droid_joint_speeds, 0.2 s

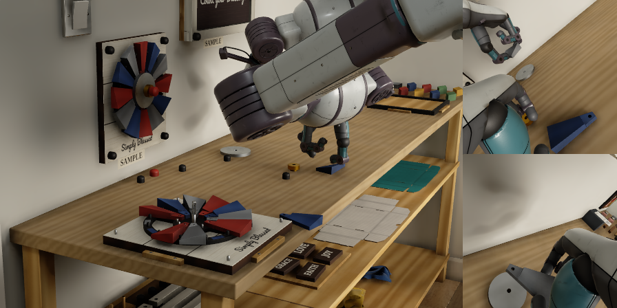R joints 98 34 -98 81 47 -80 103, 857 -212 95, -1 3 -100, 69 -72 -3, 18, tips 25 31 134, 26 84 135, 9 55 79. L joints 76 9 -89 99 17 -91 90, 616 -206 33, 6 0 -100, -100 -3 -6, 26, tips 24 -26 133, 25 -90 135, 9 -54 92. Torso joints 511. Base. Camera -402 1255 531, 65 -72 -27, -74 -67 2

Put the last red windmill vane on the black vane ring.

[0.00, 0.00, 0.00, 0.00, 0.00, 0.00, 0.00, 0.97, 0.000, 0.000, 0.000, 0.000, 0.000, 0.000, 0.000, 0.000, 0.000, -0.01, -0.08, -0.02, -0.08, -0.05, 0.04, -0.01, 0.78, 0.000, 0.000, 0.000, 0.000, 0.000, 0.000, 0.000, 0.000, 0.000, 0.000, 0.000, 0.000, 0.00]
